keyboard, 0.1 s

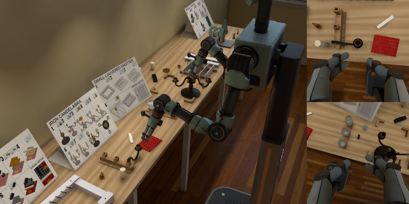R 245 1144 2114, -32 94 14, 15 -10 98, 35, tips 0 -26 146, 12 26 147, -12 25 146. L -24 1260 1633, -30 95 6, 45 8 89, 42, tips 0 30 146, 12 -29 147, -12 -29 147. Base. Camera 1424, 0 54 84, 100 0 0

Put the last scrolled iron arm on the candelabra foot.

L> a13 f9 w4 k1 l4
